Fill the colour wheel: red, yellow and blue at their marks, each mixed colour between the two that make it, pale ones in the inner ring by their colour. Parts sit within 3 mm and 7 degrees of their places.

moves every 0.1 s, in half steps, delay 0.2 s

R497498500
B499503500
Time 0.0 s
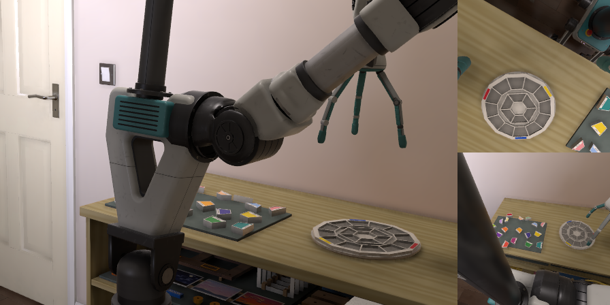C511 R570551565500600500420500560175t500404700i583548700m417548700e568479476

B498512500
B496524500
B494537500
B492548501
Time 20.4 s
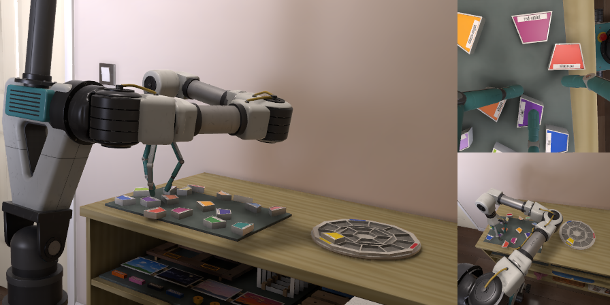C511 R451606653500600500403500477048t500478700i541524700m481511700e522547599

R408522546501554501500
R441520528500534500500
R469514513501518501500
R486508505501508501500
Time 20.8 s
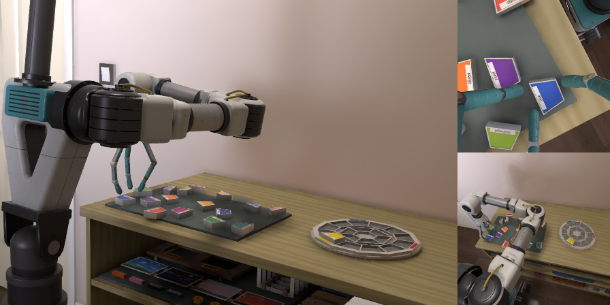C511 R432610663500600499401500514048t500478700i541524700m481511700e508548616

hold
hold
R497498500
hold
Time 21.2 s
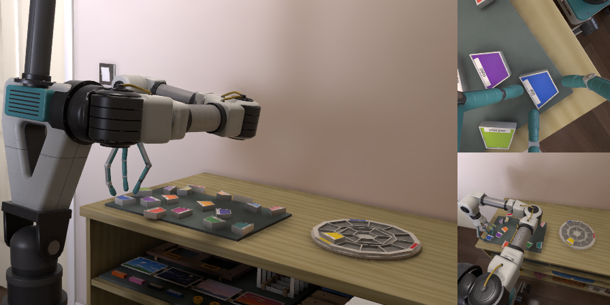C511 R430611664500600500402500520048t500478700i541524700m481511700e505549619

hold
R503504500500502497500
R507510502500504497500
R507518502
R503522500500504500500
R500522500
R499518499
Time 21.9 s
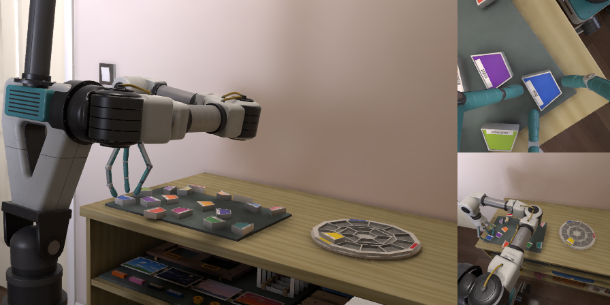C511 R431613664500600500402500521048t500478700i541524700m481511700e506550618

hold
hold
hold
hold
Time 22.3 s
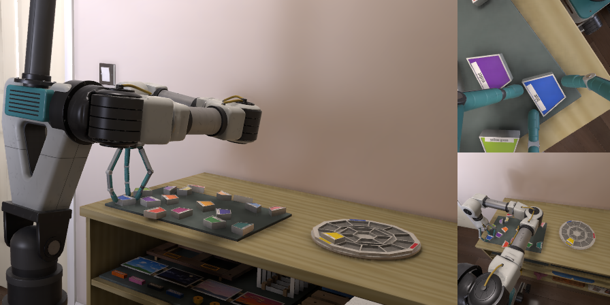C511 R431616664500600500403500522048t500478700i541524700m481511700e506552618

Rt500506500i494496500m506497500
hold
Rt500505500
Rt500502500i497499500
Rt500503499i496498499m502499499
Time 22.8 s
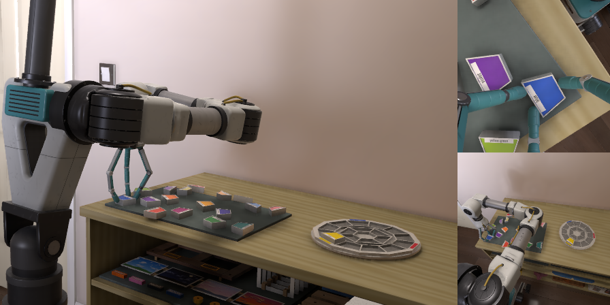C511 R431616664500600500403500522038t500483700i537521700m486508700e506552618

Rt500504499i494497499m503499499
Rt500504499i493497499
Ri493496499m504499499
Ri492495498
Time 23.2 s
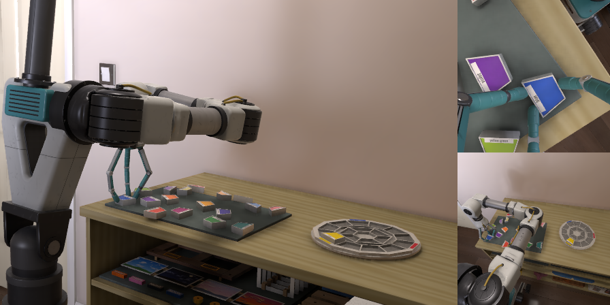C511 R431616664500600500403500522035t500485699i536521700m486507699e506552618

Ri492494499m504500500
Rt500501500i492493499
hold
hold
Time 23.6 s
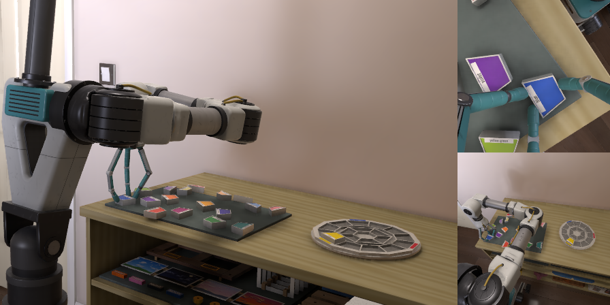C511 R431616664500600500403500522034t500485699i536521699m487507700e506552618

R497480500
R499460499
R504442499
R511440497
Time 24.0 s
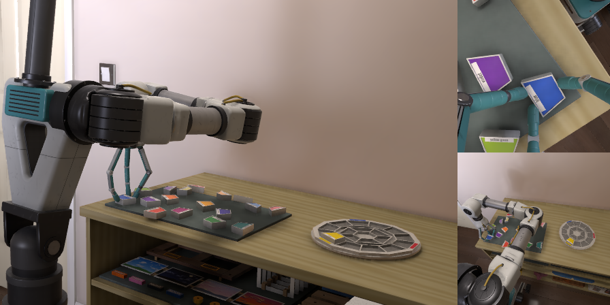C511 R431615664500600500403500522034t500485700i536520700m487507700e506552618

R510456496
R506474497
hold
hold
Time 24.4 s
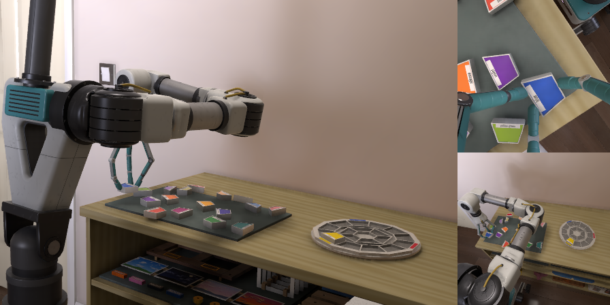C511 R433606664500600500403500522034t500485700i536520700m487507700e507547617

hold
R504498499
R518498496500498500500
R548498490500494500500
R580498482500490500500
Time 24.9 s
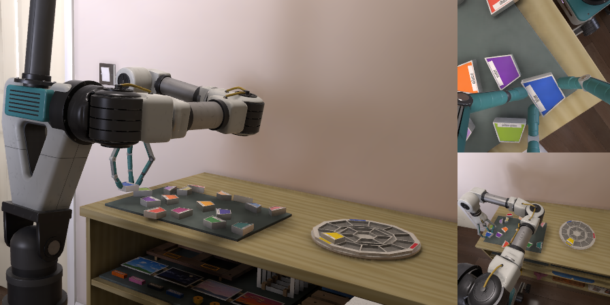C511 R433606664500600500403500522034t500485700i536520700m487507700e507546617

R615498476500486500500
R641498471500482500500
R658498468500480500500
R663498466499480499500
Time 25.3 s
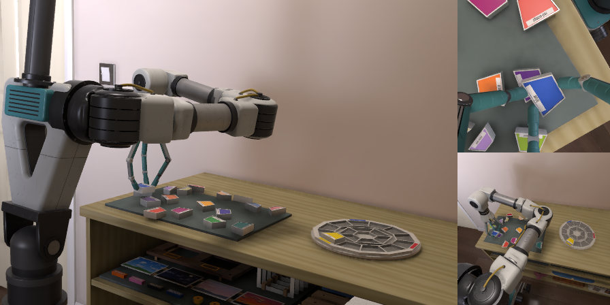C511 R448606661500600500401500517034t500485700i536520700m487507700e515547609

R665498464499480499500
R665498464499480499500
R666496466500480497500
R666496466500480497500
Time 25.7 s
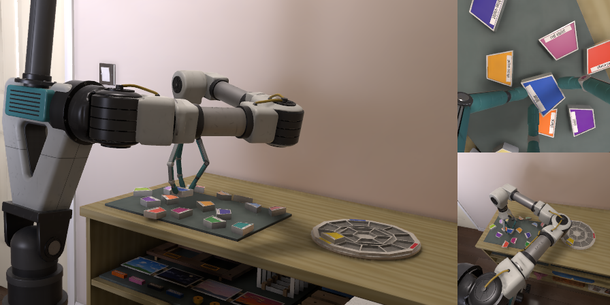C511 R475606655500600500400500505034t500485700i536520700m487507700e528547589

R666496466500480497500
R665498464499480499500e522490404
R665498464500478500500
R665496464500478500500
